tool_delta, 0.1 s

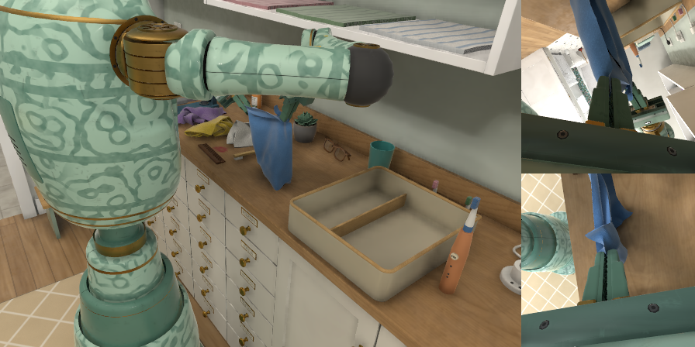R 76 376 968, -25 90 36, 77 -4 64, 2. L -25 417 1114, 51 37 -78, 75 -63 20, 2. Base. Camera 600, 2 49 87, 100 -3 0

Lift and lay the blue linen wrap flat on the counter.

R497500498500498500499 L502497491500500500501 B500500500
